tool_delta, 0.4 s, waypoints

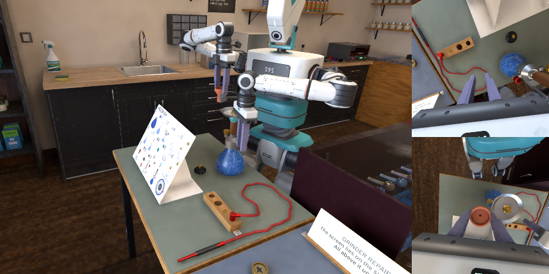R 80 321 1213, 0 100 0, 48 0 -88, 57. L 156 469 949, 1 100 0, -23 0 97, 28. Base. Camera 687, 1 42 91, 100 -3 0

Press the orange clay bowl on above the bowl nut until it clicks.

R510585474499499479490 L500500500500500500500 B500500500
